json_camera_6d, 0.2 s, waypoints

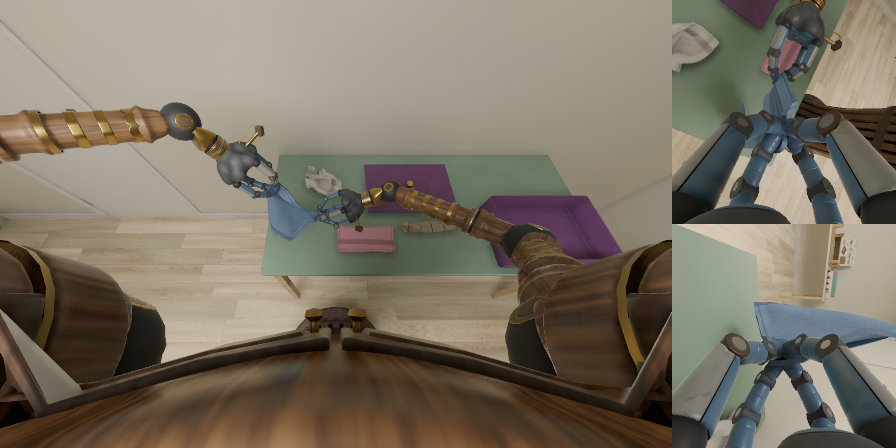R -61 -35 890, -91 29 29, -36 -90 -23, 5, tips 0 -13 176, 11 -3 174, -2 11 175, -12 2 175. L -201 -115 720, 56 43 70, 80 -8 -59, 2, tips 0 11 175, 13 0 177, 5 -11 176, -11 1 176. Base. Head 0 62. Camera 1786, 0 -46 -89
{"right": {"position": [-0.061, -0.035, 0.890], "rotation": [-0.197, 0.313, -0.929, -0.359, -0.905, -0.228], "gripper": 0.005, "thumb": [0.000, -0.013, 0.176], "index": [0.011, -0.003, 0.174], "middle": [-0.002, 0.011, 0.175], "ring": [-0.012, 0.002, 0.175]}, "left": {"position": [-0.201, -0.115, 0.720], "rotation": [0.199, -0.898, 0.393, 0.802, -0.081, -0.591], "gripper": 0.002, "thumb": [0.000, 0.011, 0.175], "index": [0.013, 0.000, 0.177], "middle": [0.005, -0.011, 0.176], "ring": [-0.011, 0.001, 0.176]}, "base": [0.000, 0.000, 0.000], "head": [0.000, 1.083]}

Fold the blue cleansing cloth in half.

{"right": {"position": [-0.055, -0.035, 0.881], "rotation": [-0.219, 0.320, -0.922, -0.437, -0.877, -0.200], "gripper": 0.000, "thumb": [0.000, -0.001, 0.167], "index": [-0.008, 0.000, 0.161], "middle": [0.000, -0.009, 0.162], "ring": [0.008, 0.000, 0.162]}, "left": {"position": [-0.212, -0.110, 0.725], "rotation": [0.256, -0.898, 0.359, 0.773, -0.033, -0.634], "gripper": 0.000, "thumb": [0.000, -0.001, 0.167], "index": [-0.011, 0.000, 0.161], "middle": [0.000, 0.011, 0.161], "ring": [0.011, 0.000, 0.161]}, "base": [0.000, 0.000, 0.000], "head": [0.002, 1.083]}
